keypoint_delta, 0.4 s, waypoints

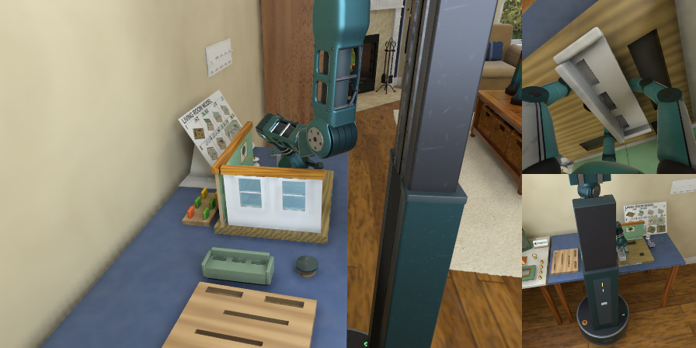R 79 566 993, 1 100 0, -95 1 -31, 89, tips 0 -58 152, 37 21 153, -50 29 152. Base. Camera 631, -2 44 90, 100 5 0

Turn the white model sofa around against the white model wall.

R500495500488501496512500504t500493501i491495498m506497500 B500500500
